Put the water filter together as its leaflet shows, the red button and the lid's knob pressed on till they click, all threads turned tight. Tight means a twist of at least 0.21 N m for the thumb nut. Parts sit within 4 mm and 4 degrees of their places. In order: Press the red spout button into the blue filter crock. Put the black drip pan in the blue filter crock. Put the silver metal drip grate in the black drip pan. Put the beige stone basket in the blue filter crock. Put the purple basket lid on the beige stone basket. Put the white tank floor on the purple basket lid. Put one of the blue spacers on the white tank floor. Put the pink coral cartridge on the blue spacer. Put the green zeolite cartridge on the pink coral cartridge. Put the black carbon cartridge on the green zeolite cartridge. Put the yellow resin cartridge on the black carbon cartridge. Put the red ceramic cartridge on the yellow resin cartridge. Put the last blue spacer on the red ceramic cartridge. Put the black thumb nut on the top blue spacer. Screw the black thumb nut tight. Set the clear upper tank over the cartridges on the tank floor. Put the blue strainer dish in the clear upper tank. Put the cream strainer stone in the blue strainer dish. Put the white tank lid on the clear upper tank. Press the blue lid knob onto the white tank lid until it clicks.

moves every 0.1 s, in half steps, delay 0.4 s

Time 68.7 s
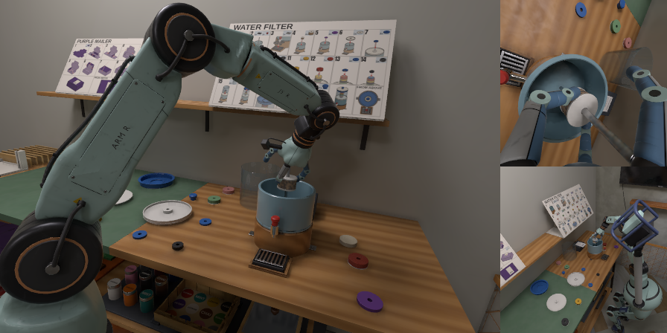C517 R527567442476585547542465584081t500486644i567538647m455531647e470485375

hold
Rt500495500m496502500
Rt500492500m490506500
Rt500490500m486508499
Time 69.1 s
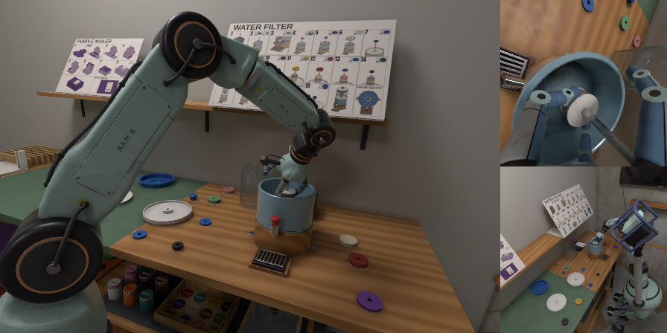C517 R527575442476585547542465584081t500486644i567538647m455532647e472487376

Rt500490500m491505499
Rt500491500m501499500
Rt500494500m506497500
Rt500496502m506497501
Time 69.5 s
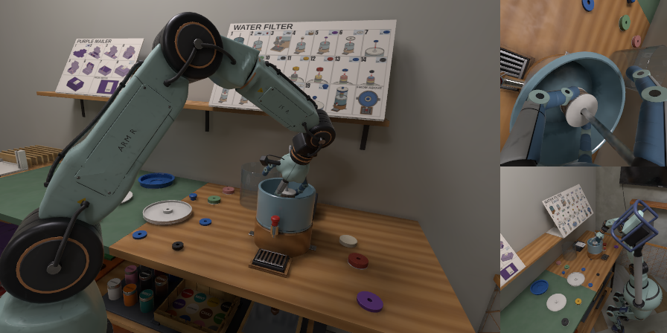C517 R527575443476585547542466584088t500483644i567538647m449535647e472487376

Rt500498503
Rt500500503m502499500
Rt500502502m501499500
Rt500502500
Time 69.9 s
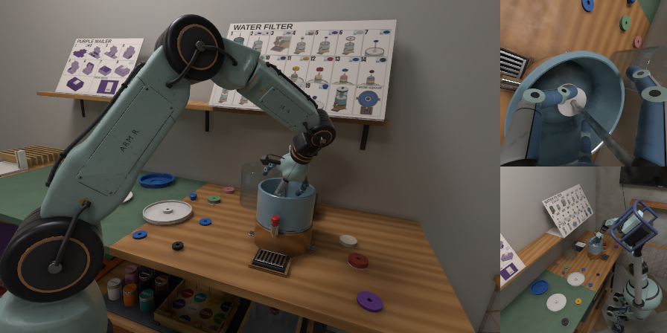C517 R527575443475585546542467584090t500481642i567538647m448536647e472487377

Rt500502498
R500496500t500480501i476486501m511488500
R500474500t500463501i472484500
R499450498t500458500
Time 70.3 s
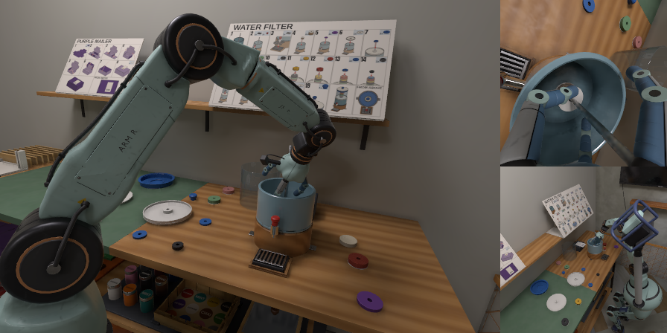C517 R527575442475585546542467584087t500483645i567538647m450535647e472487376

R499430498t500481499
R500426500t500501500
R501426502t500509502
R501424502
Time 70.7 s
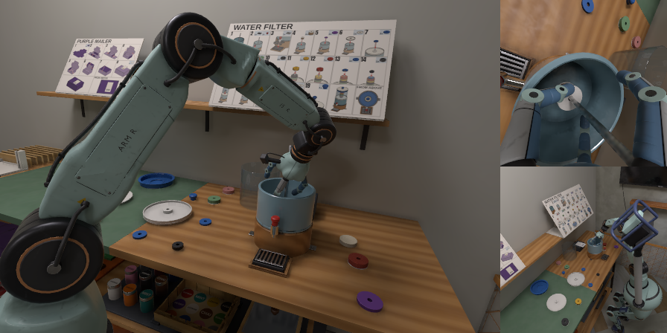C517 R527571442475585546542466584078t500459646i544526648m459525647e470485375

R500424500
R501432497
R508452485500498500500t500501500
R515480470500494500500
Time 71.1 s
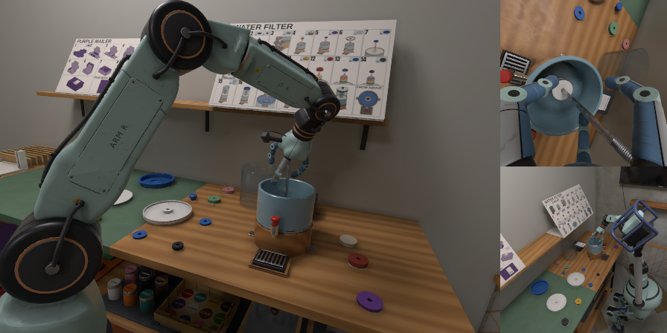C517 R527555442476585547542466584076t500453646i539522647m461523647e467483373

R526516451497492499500
R537546435494492496500
R543562428494494496500
R545566428494494496500
